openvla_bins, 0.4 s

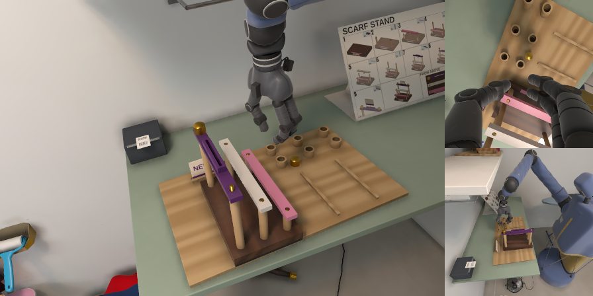R 124 -47 765, 16 73 67, 67 42 -61, 32, tips 0 -28 176, 15 27 178, -15 27 178. Base. Camera 607, -12 -78 -62

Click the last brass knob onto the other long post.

157 140 152 131 169 162 53 128 128 128 128 128 128 128 128 128 128 128 128
